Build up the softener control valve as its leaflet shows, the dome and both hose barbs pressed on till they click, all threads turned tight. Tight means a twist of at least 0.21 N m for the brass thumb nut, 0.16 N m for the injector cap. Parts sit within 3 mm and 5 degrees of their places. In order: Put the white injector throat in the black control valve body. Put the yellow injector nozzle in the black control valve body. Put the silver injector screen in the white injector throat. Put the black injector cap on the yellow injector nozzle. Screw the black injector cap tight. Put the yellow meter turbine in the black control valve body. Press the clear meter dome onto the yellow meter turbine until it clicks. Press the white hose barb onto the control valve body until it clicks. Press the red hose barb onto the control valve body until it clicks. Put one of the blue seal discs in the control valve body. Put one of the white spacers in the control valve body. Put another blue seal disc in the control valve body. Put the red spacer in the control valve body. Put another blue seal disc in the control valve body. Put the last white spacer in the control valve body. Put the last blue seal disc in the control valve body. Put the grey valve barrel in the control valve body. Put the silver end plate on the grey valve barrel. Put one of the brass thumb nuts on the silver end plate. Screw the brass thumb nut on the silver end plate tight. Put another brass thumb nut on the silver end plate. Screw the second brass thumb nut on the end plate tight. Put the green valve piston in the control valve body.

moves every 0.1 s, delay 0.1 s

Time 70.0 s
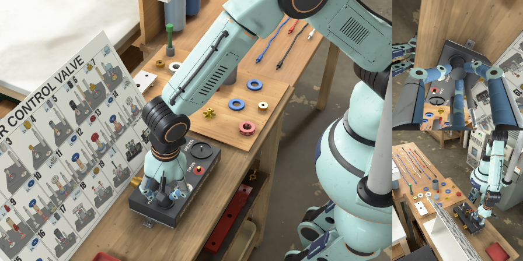C545 R484743444496599510421490561028t500479645i521509646m484514646e545623465

R499500500500524502500i477496490
R500500500500523503500
R500499500500514502500i477498490m515479487
Ri476500491m514477487
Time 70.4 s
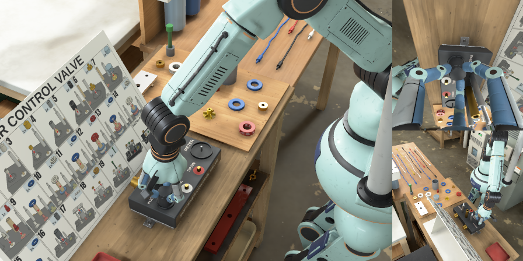C545 R483743444496599511441489580028t500478645i520506645m484516646e545623465

hold
Ri475502491m513475487
hold
Ri475504490m514475486
R501499501
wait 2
R501498501t500508497i487501496m510489494
